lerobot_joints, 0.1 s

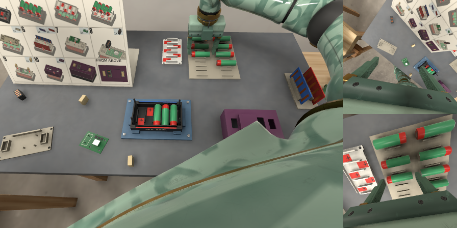R joints 69 56 -67 88 -140 109 23, 503 -370 35, 0 0 -100, -48 -88 0, 80. L joints 125 33 -97 86 157 -124 97, 492 174 318, 0 0 -100, 0 -100 0, 110. Torso joints 355. Base. Head -29 62. Camera 117 -31 472, 41 -23 -88, -48 -88 0
{"right_j1.pos": 68.7, "right_j2.pos": 56.1, "right_j3.pos": -67.0, "right_j4.pos": 88.3, "right_j5.pos": -139.8, "right_j6.pos": 108.8, "right_j7.pos": 23.1, "right_grip.pos": 73, "left_j1.pos": 125.0, "left_j2.pos": 32.7, "left_j3.pos": -97.3, "left_j4.pos": 86.1, "left_j5.pos": 157.2, "left_j6.pos": -124.4, "left_j7.pos": 97.5, "left_grip.pos": 100, "t1.pos": 354.6, "forward.pos": 0.0, "left.pos": 0.0, "turn_left.pos": 0.0, "pan.pos": -28.7, "tilt.pos": 62.0}

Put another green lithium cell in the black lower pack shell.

{"right_j1.pos": 68.4, "right_j2.pos": 55.9, "right_j3.pos": -66.9, "right_j4.pos": 88.2, "right_j5.pos": -139.9, "right_j6.pos": 108.4, "right_j7.pos": 23.3, "right_grip.pos": 73, "left_j1.pos": 125.0, "left_j2.pos": 32.7, "left_j3.pos": -97.4, "left_j4.pos": 86.1, "left_j5.pos": 157.2, "left_j6.pos": -124.4, "left_j7.pos": 97.5, "left_grip.pos": 100, "t1.pos": 354.7, "forward.pos": 0.0, "left.pos": 0.0, "turn_left.pos": 0.0, "pan.pos": -28.7, "tilt.pos": 62.0}
